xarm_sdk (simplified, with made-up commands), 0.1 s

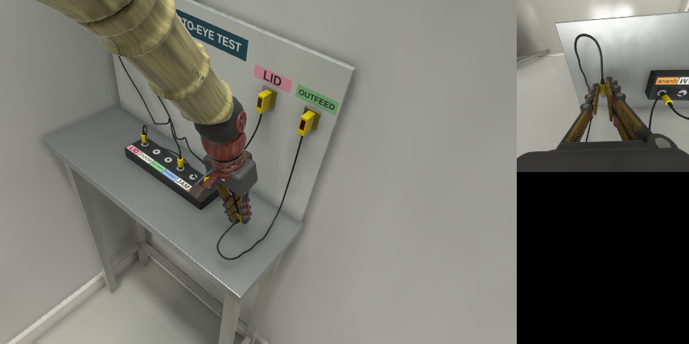R 627 -110 83, 20 -14 -97, 21 97 -10, 14. Camera 173 -290 663, 70 24 -68, 43 -89 13
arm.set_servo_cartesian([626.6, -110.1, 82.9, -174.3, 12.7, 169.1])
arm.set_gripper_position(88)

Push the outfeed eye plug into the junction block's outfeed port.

arm.set_servo_cartesian([617.1, -83.3, 96.4, -161.5, 9.8, 184.2])
arm.set_gripper_position(0)
